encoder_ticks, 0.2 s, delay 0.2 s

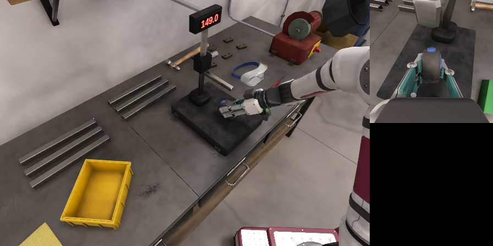R joints 79 27 -8 117 85 43 -127, 528 -530 54, 67 -34 -66, -46 -89 -1, 31. Torso joints 313. Camera 669 48 662, 3 -63 -77, -100 -4 -1
2942,2353,1960,3376,3015,2539,597,31,313

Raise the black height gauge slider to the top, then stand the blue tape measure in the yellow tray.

2878,2304,1991,3455,3169,2437,552,22,313
